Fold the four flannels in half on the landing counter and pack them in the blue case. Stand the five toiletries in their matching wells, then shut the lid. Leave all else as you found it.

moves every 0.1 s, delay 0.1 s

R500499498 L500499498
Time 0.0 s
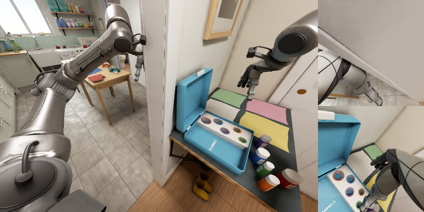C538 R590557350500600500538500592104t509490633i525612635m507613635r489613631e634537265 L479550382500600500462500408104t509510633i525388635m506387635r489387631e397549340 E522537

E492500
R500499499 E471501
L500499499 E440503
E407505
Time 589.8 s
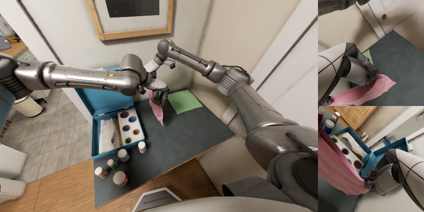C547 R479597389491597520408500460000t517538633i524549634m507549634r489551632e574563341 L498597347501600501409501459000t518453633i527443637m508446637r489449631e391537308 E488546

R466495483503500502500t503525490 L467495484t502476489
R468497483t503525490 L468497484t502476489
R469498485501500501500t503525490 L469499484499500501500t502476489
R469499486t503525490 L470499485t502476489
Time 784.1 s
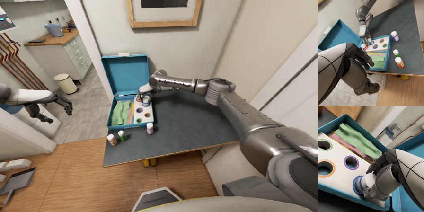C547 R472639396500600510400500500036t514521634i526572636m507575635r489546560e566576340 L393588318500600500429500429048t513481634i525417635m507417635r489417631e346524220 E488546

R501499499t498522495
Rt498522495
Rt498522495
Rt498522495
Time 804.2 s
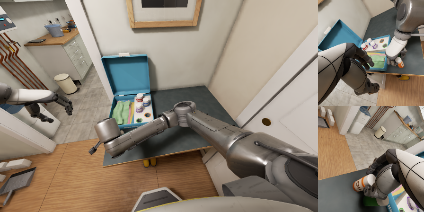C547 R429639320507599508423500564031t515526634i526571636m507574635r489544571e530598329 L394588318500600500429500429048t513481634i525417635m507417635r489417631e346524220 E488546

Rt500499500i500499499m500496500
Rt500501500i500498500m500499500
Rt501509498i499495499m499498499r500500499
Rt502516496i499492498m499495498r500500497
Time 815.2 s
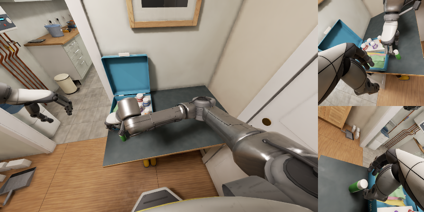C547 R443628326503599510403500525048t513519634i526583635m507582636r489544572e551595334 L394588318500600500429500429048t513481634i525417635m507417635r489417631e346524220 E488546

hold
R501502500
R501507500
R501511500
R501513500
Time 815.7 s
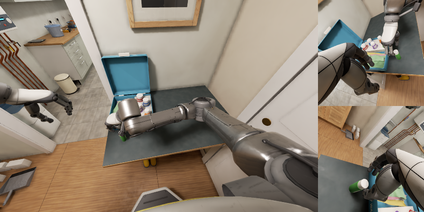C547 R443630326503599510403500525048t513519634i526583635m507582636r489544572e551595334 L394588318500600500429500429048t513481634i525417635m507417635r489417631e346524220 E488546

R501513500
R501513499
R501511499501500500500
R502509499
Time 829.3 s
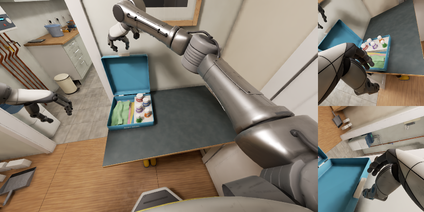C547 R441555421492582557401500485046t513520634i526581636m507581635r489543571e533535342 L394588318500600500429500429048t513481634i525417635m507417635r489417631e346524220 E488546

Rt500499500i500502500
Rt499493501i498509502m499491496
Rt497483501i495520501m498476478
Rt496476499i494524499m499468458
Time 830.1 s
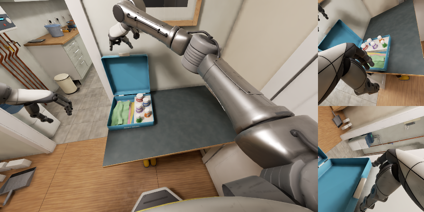C547 R441555421492582557401500486072t509490633i517611635m506547584r489543571e533535342 L394588318500600500429500429048t513481634i525417635m507417635r489417631e346524220 E488546

hold
R502500499t501506501i500497501
R502502500t501507501i500495501
R502503501t501506500
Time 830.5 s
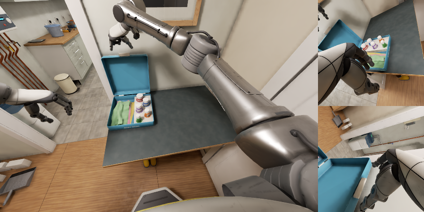C547 R441556421492582557401500486068t509494634i516609635m506547581r489543571e533536342 L394588318500600500429500429048t513481634i525417635m507417635r489417631e346524220 E488546

R502503502500501501500t501504500i500496500
R502503502t500501500i500498500
R502504501t500508501i500492501m500500498r500500499
R502504501500500501500t500501500i500499500m500500499r500500501
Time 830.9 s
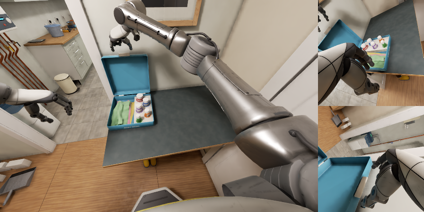C547 R441558422492582557401499486061t510498634i516604636m506547581r489543571e533537342 L394588318500600500429500429048t513481634i525417635m507417635r489417631e346524220 E488546

R502504501t500505500i500496500r500500499
R502504502500501501500t500511501i500490501m500500497r500500497
R501504502t500501500i499500500m500500501r499500500
R501504501t499494499i500506499r500500502
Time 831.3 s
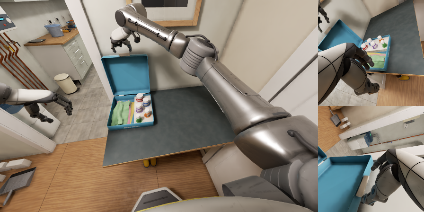C547 R441560424491582557401498487047t511508635i516595637m506547578r489543569e532538342 L394588318500600500429500429048t513481634i525417635m507417635r489417631e346524220 E488546

R501504501r500500502
R502503501500501501500
R502503501
R502504501
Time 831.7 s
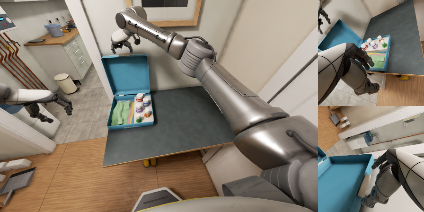C547 R441562425491582557401497488059t510500634i516603636m506547580r489543571e531539342 L394588318500600500429500429048t513481634i525417635m507417635r489417631e346524220 E488546

R502504501
R502503501500501501500
R502503501
R502503502
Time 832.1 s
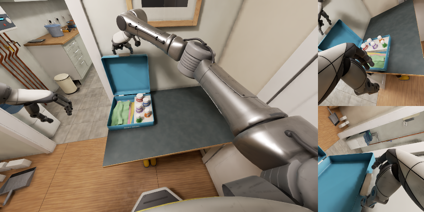C547 R441564426491582557401496489059t510500634i516603635m506547580r489543571e531540342 L394588318500600500429500429048t513481634i525417635m507417635r489417631e346524220 E488546

R502504502
R501504501
R502503500500501501500
R502502500
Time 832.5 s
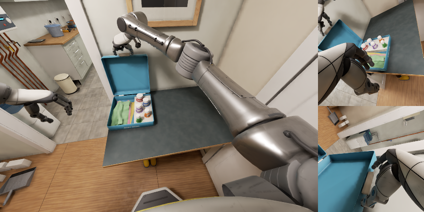C547 R441566428491582557401496489059t510500634i516603635m506547580r489543571e529541341 L394588318500600500429500429048t513481634i525417635m507417635r489417631e346524220 E488546

hold
hold
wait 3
R503499497
hold
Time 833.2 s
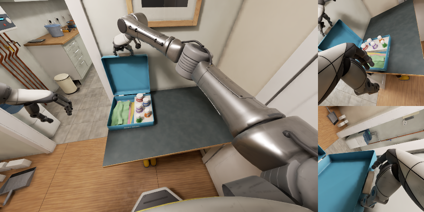C547 R441567429491582557401496490059t510500634i516603635m506547580r489543571e529542341 L394588318500600500429500429048t513481634i525417635m507417635r489417631e346524220 E488546

hold
hold
R501500497t501503500i500497500
Rt501506500i500495500
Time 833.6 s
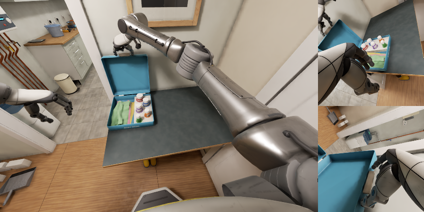C547 R441567428491582557401496490059t510500634i516603636m506547580r489543571e529542342 L394588318500600500429500429048t513481634i525417635m507417635r489417631e346524220 E488546

R502500498i500495500
Rt501505500i500495500
Rt501505500i500495500
Rt501505500i500495500
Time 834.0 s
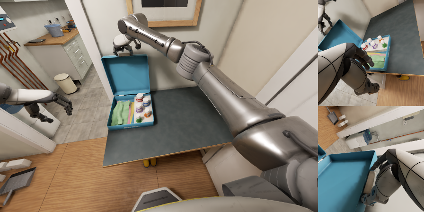C547 R441567428491582557401496490049t511507634i517596636m506547580r489543571e530542342 L394588318500600500429500429048t513481634i525417635m507417635r489417631e346524220 E488546

Rt501505500i500495500
Rt501505500i499500500
Rt500506500i500494500
Rt501517499i501482499m500500497r500500497
Rt502529496i503470496
Rt502532495i503467495m500500496r500500497
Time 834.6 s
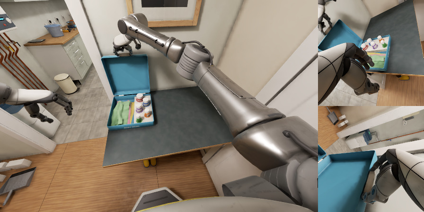C547 R441567428491582557401496490042t512512634i516592635m506547579r489543570e530542342 L394588318500600500429500429048t513481634i525417635m507417635r489417631e346524220 E488546

Rt502533494i502467494m500500497r500500497
Rt502533494i502468494m500500497r500500497
Rt502530494i502473494m500500497r500500497
Rt502529493i502472493m500500497r500501497
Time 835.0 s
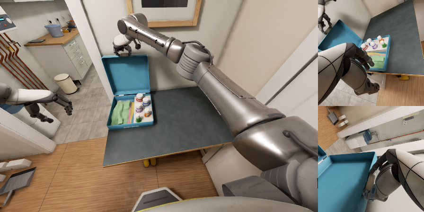C547 R441567428491582557401496490031t513518634i517584636m506547574r489543566e530542342 L394588318500600500429500429048t513481634i525417635m507417635r489417631e346524220 E488546

Rt502529493m500500497r500501497
Rt502529493m500500497r500501497
R502499498500500500500t502528493m500500497
Rt502528493m500501497r500501498
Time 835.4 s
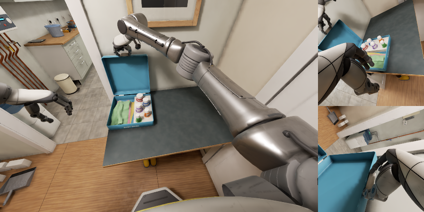C547 R441567428491582557401496490031t513519634i517584635m507547570r489545562e529542342 L394588318500600500429500429048t513481634i525417635m507417635r489417631e346524220 E488546

Rt502528493
Rt502528493r500502499
Rt502528493
Rt501519496i502480497m500500502r500500502
Rt499500500i500499500m500500506r500497506
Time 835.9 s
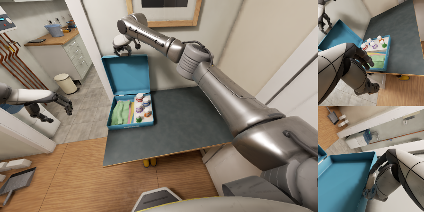C547 R441567428491582557401496490031t513519634i517584635m507548568r489547560e530542342 L394588318500600500429500429048t513481634i525417635m507417635r489417631e346524220 E488546

Rt497485500i499514500m500501508r500499507
R502500500t497481500i499517500m500498509r500499506
Rt497479499i499518499m500499506r500499506
Ri500505499
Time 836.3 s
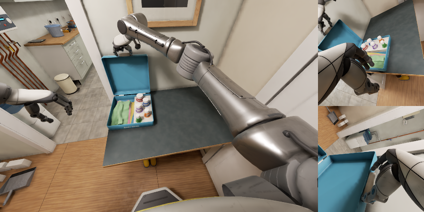C547 R441567428491582557401496490052t511504634i516599636m507547578r489544568e530542342 L394588318500600500429500429048t513481634i525417635m507417635r489417631e346524220 E488546

Rt500498500
R502498497t500503500i500498500
hold
hold
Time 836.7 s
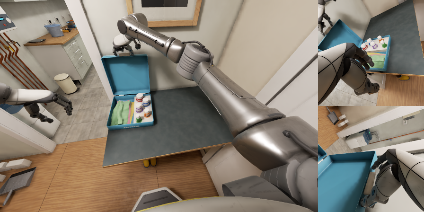C547 R441567428491582557401496490058t510500634i516601635m507547580r489543572e530542342 L394588318500600500429500429048t513481634i525417635m507417635r489417631e346524219 E488546

hold
hold
R502499499500501500500
R502499499500502500500
R501499499500504500500
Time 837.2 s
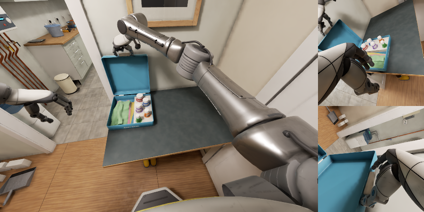C547 R441567428492582557400496491057t511501634i516601635m507547580r489543572e529542341 L394588318500600500429500429048t513481634i525417635m507417635r489417631e346524220 E488546

R501499499500507500500
R501498500501509499500
R500498500501510499500
R500499500501511499500
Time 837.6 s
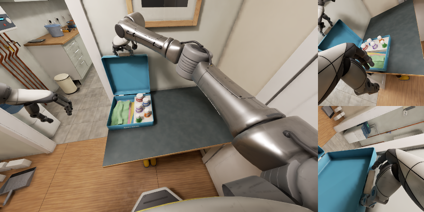C547 R441567429499582557400497502057t511501634i516601635m507547580r489543572e529542341 L394588318500600500429500429048t513481634i525417635m507417635r489417631e346524220 E488546

R500499500501512499500
R500499500501511499500
R501499500501510499500
R501499499500508500500
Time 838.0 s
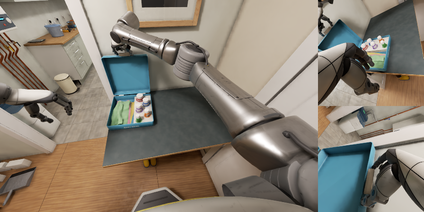C547 R441567430510581557402499519057t511501634i516601635m507547580r489543572e526542341 L394588318500600500429500429048t513481634i525417635m507417635r489417631e346524220 E488546

R501499499500506500500
R502499499501504500500
hold
R502499498
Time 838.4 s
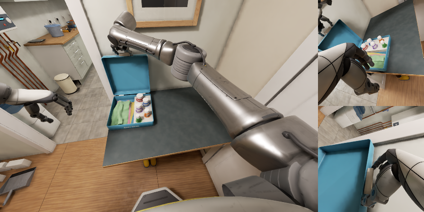C547 R441567430515581557404499527057t511501634i516601635m507547580r489543572e524542340 L394588318500600500429500429048t513481634i525417635m507417635r489417631e346524220 E488546

hold
hold
R501499498500502499500t500504500i500496500
R501499498500505499500t501507500i500492500
R500499497500507499500t501510500i500490500
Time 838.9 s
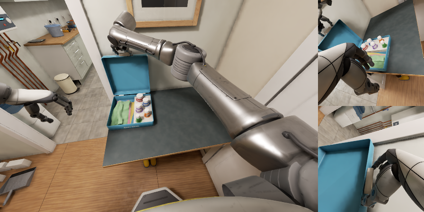C547 R441567430516581556404499528055t511502634i516600635m507547580r489543572e523541340 L394588318500600500429500429048t513481634i525417635m507417635r489417631e346524220 E488546

R501499497500507499500t502511500i500489500
R501499497500506499500t502511500i500489500
R501499497500506499500t502511500i500489500
R501499498500506499500t501509500i500494500
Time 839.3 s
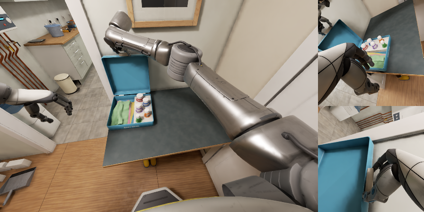C547 R441567430523581554407501538035t513515634i516586635m507547580r489543572e519541338 L394588318500600500429500429048t513481634i525417635m507417635r489417631e346524220 E488546

R502499498500506500500t500503500i501500500
Rt499497500i501497500r500500499
Rt499501499i501492499m500500497r500500497
Rt500505499i501489499r500500497
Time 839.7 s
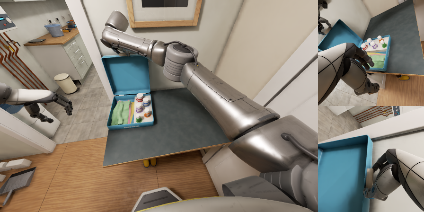C547 R440567429527581552411501545028t514521634i517583635m507547580r489543571e516541337 L394588318500600500429500429048t513481634i525417635m507417635r489417631e347524220 E488546

Rt500506499m500500497r500500497
Rt500508499i500490498m500500497r500500497
Rt500508499i500491498m500500497r500500497
Rt500508499m500500497r500500497
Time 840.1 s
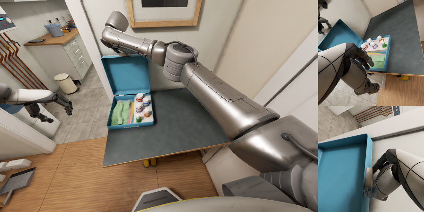C547 R440567429527581552411501545020t514525633i517574634m507547576r489544567e516541337 L394588318500600500429500429048t513481634i525417635m507417635r489417631e346524220 E488546

Rt500503500i501497500m500500497r500501497
Rt500502500m500500497
Rt500502500r500501499
Rt500502500m500501500r500501500
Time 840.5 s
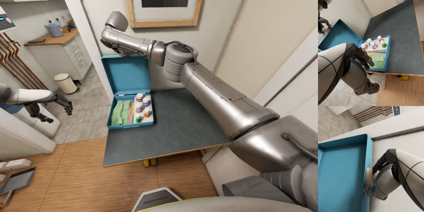C547 R440567429527581552411501545018t515526633i517573634m507547571r489545563e516540337 L394588318500600500429500429048t513481634i525417635m507417635r489417631e346524220 E488546

hold
Rt500502500m500500501
Rt500502500
Rt500502500
R503500497m500500499
R503500495t500502499r500500499
R503500494501500501500t499501499i500497500
R504500493t499501500
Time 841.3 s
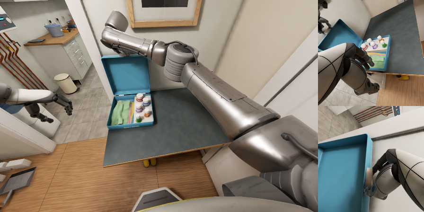C547 R441567429528581552411501545018t515526634i517573634m507547571r489545563e517541337 L394588318500600500429500429048t513481634i525417635m507417635r489417631e346524220 E488546

R504500492501499501500t500502500
R504500493t500502500
R504500493500500501500t499502500
R504500493500500502500t499500500i501498500e505499503
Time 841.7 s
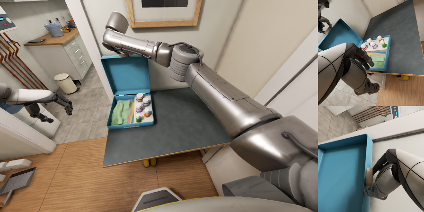C547 R441567426526580553411499545018t515526633i516574635m507547571r489545563e521542339 L394588318500600500429500429048t513481634i525417635m507417635r489417631e346524220 E488546

R504500493t499498500i501499500m500500501r500500501
R504499493500499501500i501500500m500500502r500499502
R504499493500499501500t499497500i500501500m500500503r500499503
R503500494500500501500t499500500i500498500m500500503r500499503
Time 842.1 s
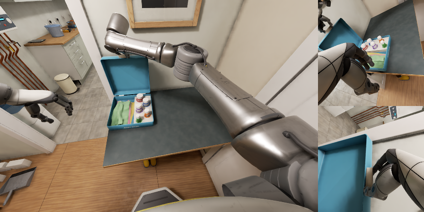C547 R442567424525581553411498545020t514525634i516575635m507547572r489545564e526542341 L394588318500600500429500429048t513481634i525417635m507417635r489417631e346524220 E488546

R503500494500500501500t500507499i501492499m500500501r500500501
R503499493500500501500t501511498i502488498m500501498r500501498
R503499494500500501500t500508499m500500497
Rt500505499i501493499m500500497r500501497
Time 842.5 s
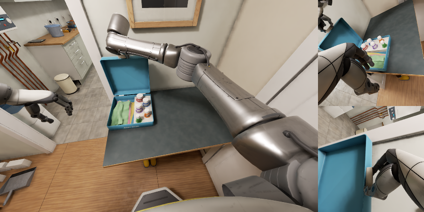C547 R442567421523581554411496545016t515528633i516573635m507547573r489545565e529543342 L394588318500600500429500429048t513481634i525417635m507417635r489417631e346524220 E488546

Rt500502500i501496500m500501497
R502499499500500500500i500497500m500501499
R502499496500500501500t500501500i500499500m500500501
R503499493t500500499i500500499r500500501
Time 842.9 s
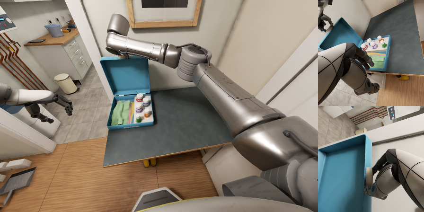C547 R442567421523581553411496546016t515528634i516572635m507548569r489546562e529543342 L394588318500600500429500429048t513481634i525417635m507417635r489417631e346524220 E488546

R504499489501499502500t500499500
R504499485501499503500i501501500
R505499481501499504500t500498500
R505500478501499505500i500501500
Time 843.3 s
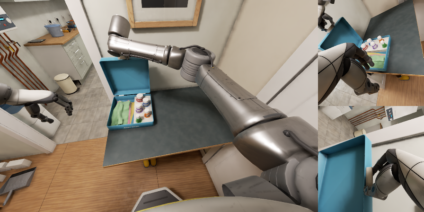C547 R443567417521581554411493545017t515527633i516573634m507548571r489546563e534545343 L394588318500600500429500429048t513481634i525417635m507417635r489417631e346524220 E488546

R505500478501499505500i500501500
R505501478500500504500
R505502478500500504500
R505503478501499504500
